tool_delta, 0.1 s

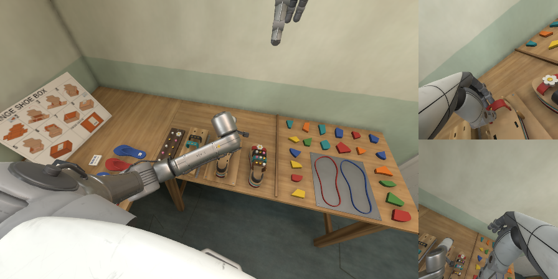R 138 139 399, 0 100 0, 41 0 91, 104, tips 9 -10 133, 25 112 135, 7 113 135, -11 113 131. L 95 663 549, 1 100 6, -25 6 -97, 13, tips 16 -34 134, 25 -64 135, 7 -63 135, -11 -47 60. Base. Head 24 52. Camera 762, 0 79 62, 100 0 0

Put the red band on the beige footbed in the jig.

R500500500500500500500 L500500500500500500487t498486495i499506498m500507497r500501500
